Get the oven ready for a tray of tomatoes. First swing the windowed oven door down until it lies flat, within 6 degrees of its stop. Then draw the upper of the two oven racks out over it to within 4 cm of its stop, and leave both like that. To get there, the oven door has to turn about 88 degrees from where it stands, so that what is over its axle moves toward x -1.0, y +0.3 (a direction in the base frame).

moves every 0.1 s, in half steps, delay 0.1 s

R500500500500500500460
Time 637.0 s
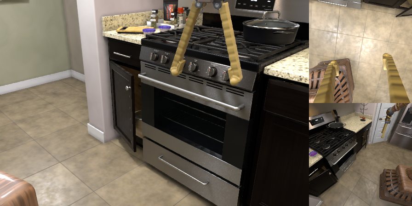C524 R535563433500600500588500453140

R495504515502498500460
R485510538504492499460
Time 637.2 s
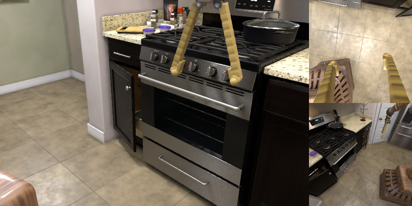C524 R535563433500600500588500453140

R474516566506486497500
R465522590509480496460
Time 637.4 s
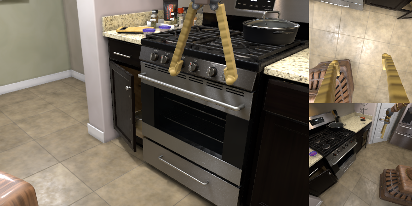C524 R533564438501600502590500456131

R461526601512478498460
R459526604512478498460
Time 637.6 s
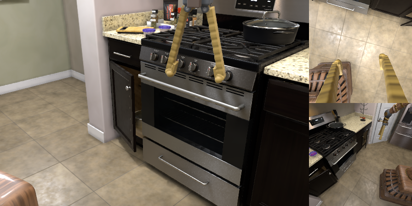C524 R529567449502600504593500463114

R460526606511478496460
R460526606513478495460
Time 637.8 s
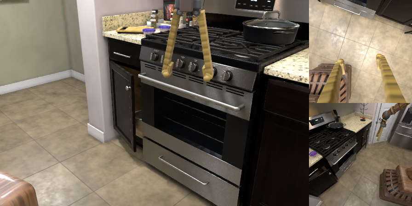C524 R525570460503600508596500471096

R460528606513480495460
R462526607513480495465
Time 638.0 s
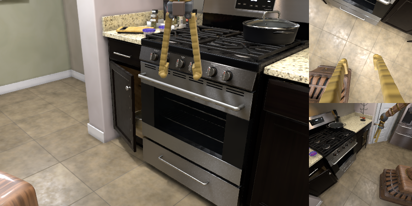C524 R521573471504599511598499478078

R462526607513478495500
R462528607513478493500
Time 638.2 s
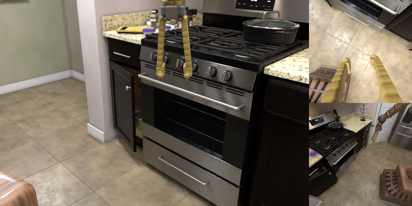C524 R517575483505599515599497486060

R462528607513480493500
R462528607513480493500
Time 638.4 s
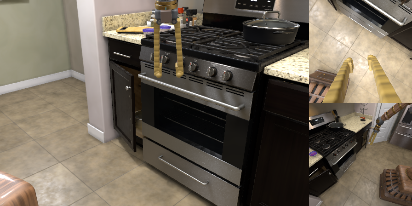C524 R513579494507598519600495493048

R462530607513480491500
R461530605513480491500
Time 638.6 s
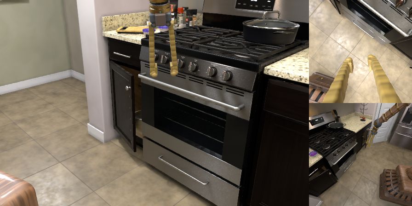C524 R508583508508597523600491502048

R463528605513480491500
R466530607512482489500
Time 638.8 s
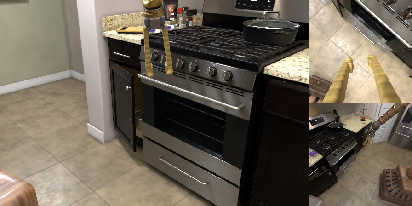C524 R505585516509596526599488507048

R466530608512482489500
R466530608512482488500
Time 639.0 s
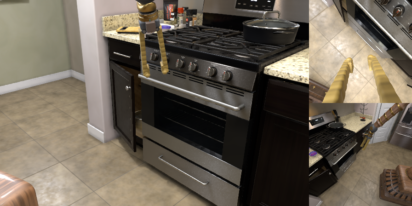C524 R502588528512595530598484513048

R466530607511482486500
R466530608509484486500
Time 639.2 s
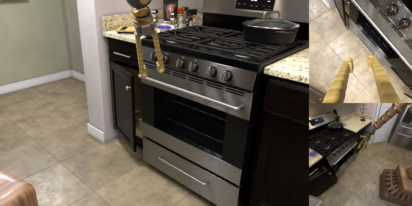C524 R498592539514593534596479519048

R468532608509484486500
R470532610509484484500
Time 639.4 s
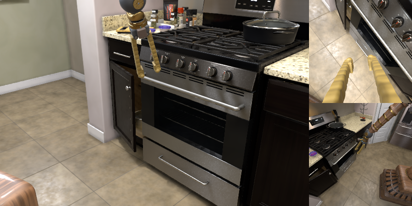C524 R495595551517591537593473524048

R472530609508484480500
R472530609508484480500
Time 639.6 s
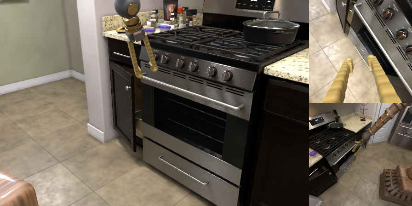C524 R492599562520589540590467529048

R476528605508488480500
R480524594506490480500
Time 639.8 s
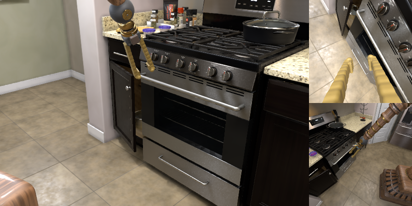C524 R489603572524587543586460533048

R482518587504492479500
R482520595501492475500
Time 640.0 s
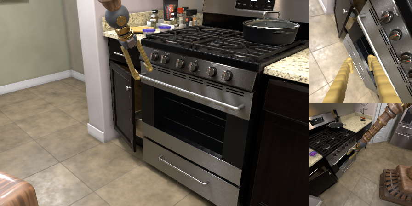C524 R488606581529584546581453535048

R483532603501492471500
R486538607500492467500
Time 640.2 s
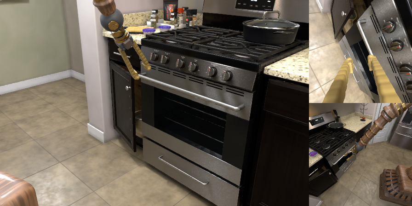C524 R486609591535582546576446537048

R490540606499492464500
R498540596497496462500
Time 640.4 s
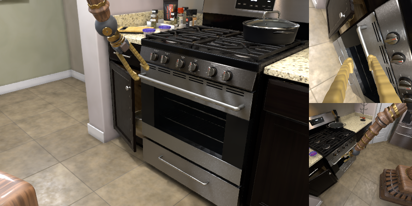C524 R485614603543577546568438540048

R505540587494498460500
R513542577493500465500
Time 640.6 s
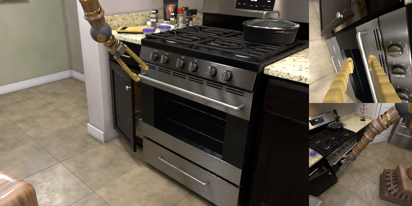C524 R485618612553572545558431543048

R520544570494502471500
R524538552496504480500
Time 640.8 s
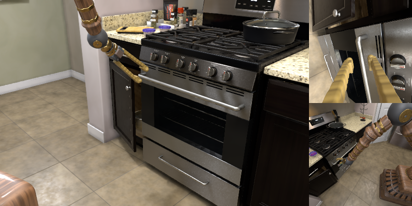C524 R486623620561567542550426545048

R523528532
R515512515
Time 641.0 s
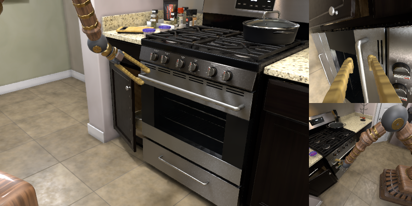C524 R489627625566564539547424546048

hold
hold
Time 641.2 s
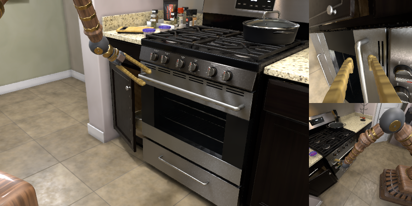C524 R490628626566564540546424546048

R500500500502500500500
hold
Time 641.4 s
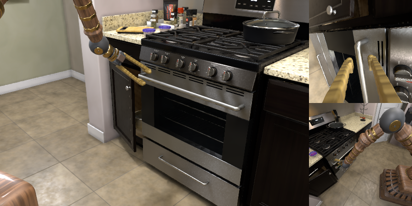C524 R490628626566564540546424545048

hold
R502498500
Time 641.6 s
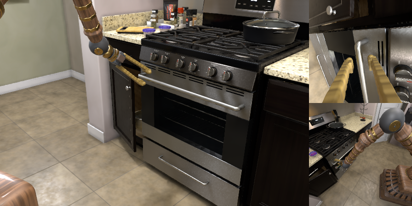C524 R490628626566564540546424545048

hold
hold
R502498500
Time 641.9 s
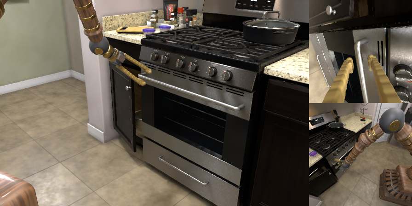C524 R490628626566564540546424545048

hold
hold
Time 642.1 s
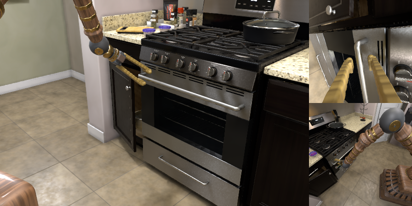C524 R490628626566564540546424545048

hold
R509508502500500500460
R517516505500500500460
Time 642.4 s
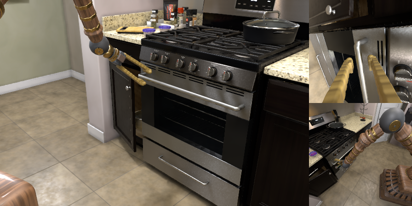C524 R490628626566563540546424545048

R517516505500500500460
R509510504
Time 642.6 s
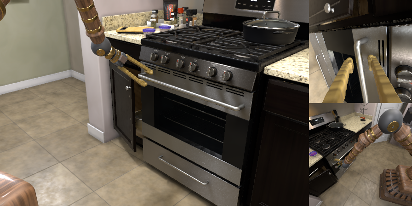C524 R493630627566564540546424545048

R502504502
R500500500500500500460
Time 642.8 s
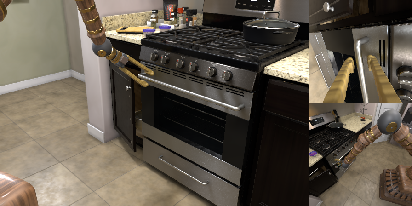C524 R493631627566564540546424545040

R500498500500500500463
hold
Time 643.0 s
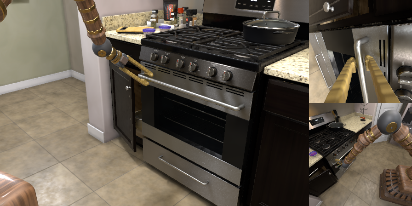C524 R493631627566564540546424545023

hold
R500498498
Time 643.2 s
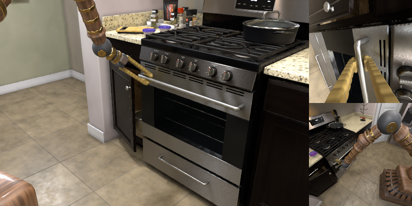C524 R493631627566564540546424545018

R493500493502500498500
R482502483
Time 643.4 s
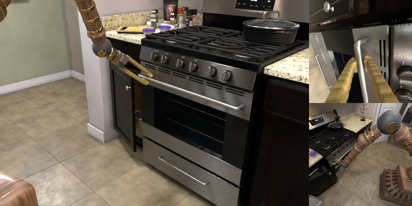C524 R493631627566563540546423545017

R467508468504500497500
R452514450503500495500
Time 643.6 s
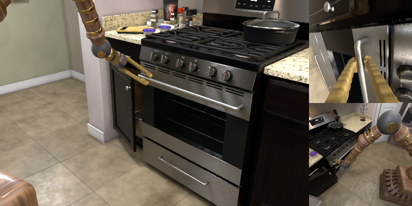C524 R492631626567562541545422544017

R436522435505500495500
R429530428503500495500
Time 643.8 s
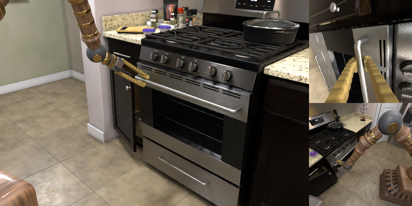C524 R488633621568558544542419541017

R424540423503502493500
R422548422503502493500
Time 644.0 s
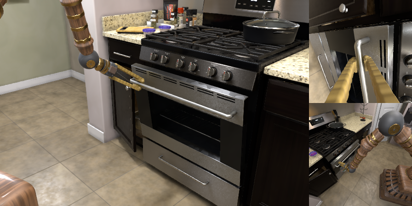C524 R481635615570555546540417539017

R422556422505502493500
R426560425505502493500
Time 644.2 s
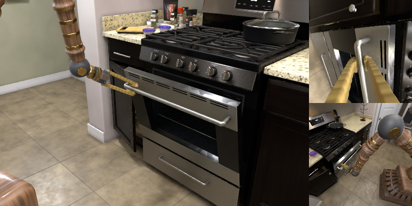C524 R473640607572551548537414536017

R429566428505502493500
R434570431505502493500
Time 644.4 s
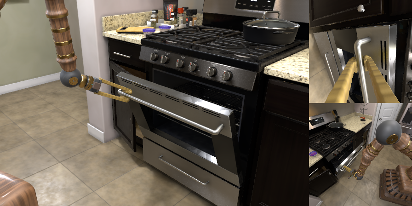C524 R463648598574546549534412532017

R436578435505502493500
R439582439505502493500
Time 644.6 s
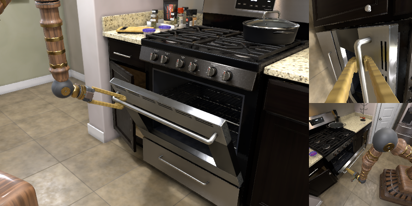C524 R457655591575542551531410529017

R442588442507502493500
R445592446507500493500
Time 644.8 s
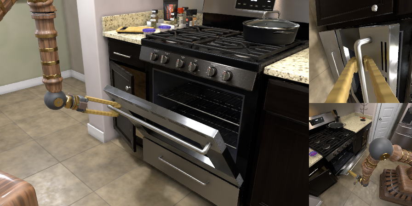C524 R452661587576539551529408527017

R449598449507500493500
R454600454507500493500
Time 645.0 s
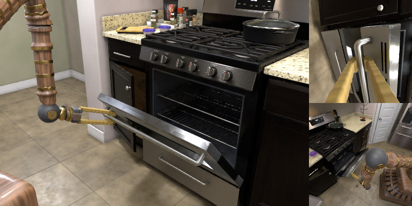C524 R447670582578534553525406524017

R457604457507500493500
R462608463505500493500
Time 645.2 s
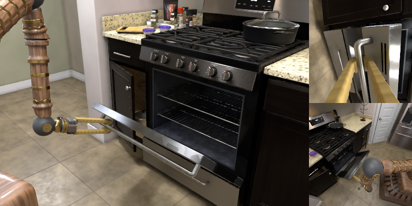C524 R442680577579529554522405520017

R465612466505500493500
R470614471507500493500
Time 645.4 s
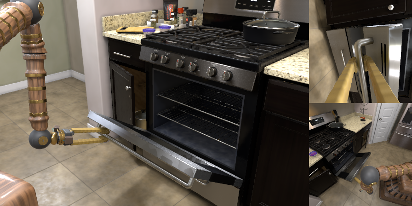C524 R438691573580525555519403518017

R475616476507500493500
R480616481507500493500
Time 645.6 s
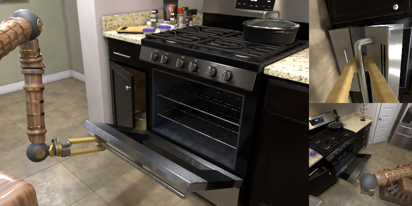C524 R436702570581520555515402514017

R485618487507500493500
R490618490507500493500
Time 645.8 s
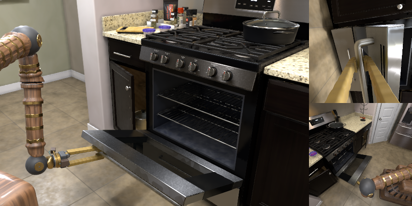C524 R434713569582515556511401511017

R495610495505500495500
R498598500503500495500
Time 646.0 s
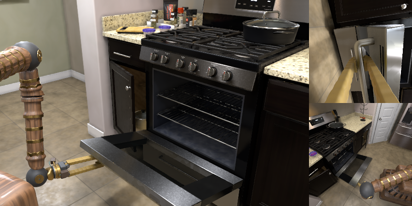C524 R433727567582509556507400507017

R500582502504500497500
R501566504502500498500
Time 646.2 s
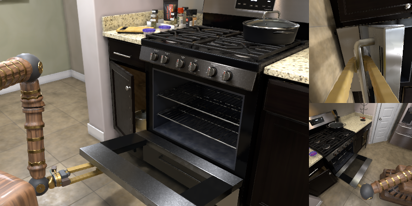C524 R433734568583507556505400505017

R503550504500498500500
R501534504500498500500
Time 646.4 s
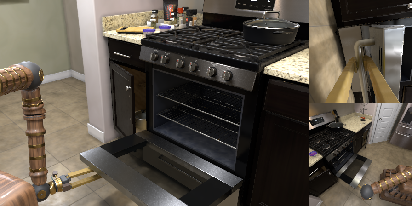C524 R433740568583505556504400503017

R500518502
hold
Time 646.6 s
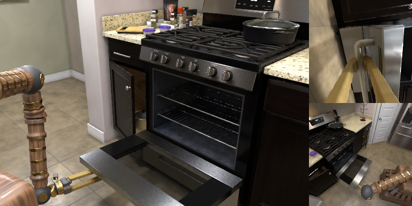C524 R433743568582504557503400503017

hold
R500500500500500500500
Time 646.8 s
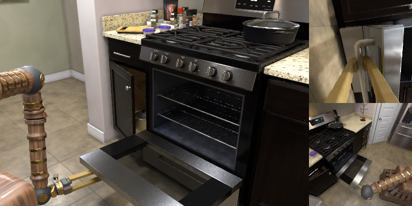C524 R433743568582504557503400503017

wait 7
R500500500500500500519
hold
hold
hold
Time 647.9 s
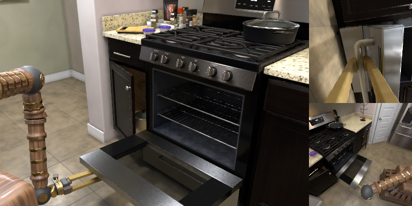C524 R433743568582504557503400503017

hold
hold
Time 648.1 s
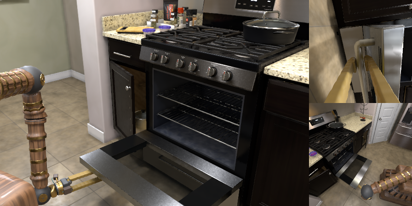C524 R433743568582504557503400503032

hold
R490500490
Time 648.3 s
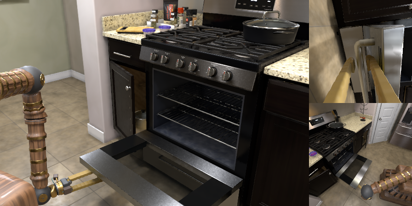C524 R433743568582504557503400503036

R475504476498500500500
R457506459
